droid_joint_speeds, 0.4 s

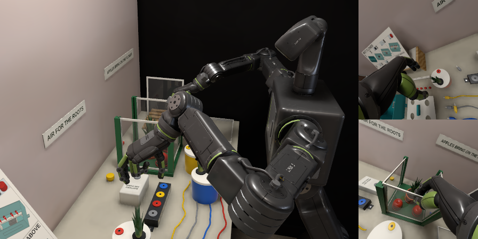R joints 118 81 -118 128 61 -46 68, 460 -265 254, 16 32 -93, 99 -7 15, 0, tips 15 42 124, 24 54 126, 7 55 125, -10 43 55, -22 42 51. L joints 113 70 -91 124 -107 92 -108, 436 305 328, -2 0 -100, -94 -34 1, 73, tips 15 -3 124, 24 -91 125, 6 -91 125, -10 -40 66, -22 -40 59. Torso joints 472. Base. Camera 223 964 835, 16 -88 -44, -98 -19 2

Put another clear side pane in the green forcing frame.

[-0.10, 0.00, -0.03, 0.00, -0.14, 0.07, 0.07, 1.00, 0.000, 0.000, 0.000, 0.000, 0.000, 0.000, 0.000, 0.000, 0.000, 0.000, 0.000, 0.000, 0.000, 0.000, 0.000, 0.00, 0.00, 0.00, 0.00, 0.00, 0.00, 0.00, 0.24, 0.000, 0.000, 0.000, 0.000, 0.000, 0.000, 0.000, 0.000, 0.000, 0.000, 0.000, 0.000, 0.000, 0.000, 0.000, 0.000, 0.000, 0.000, 0.000]
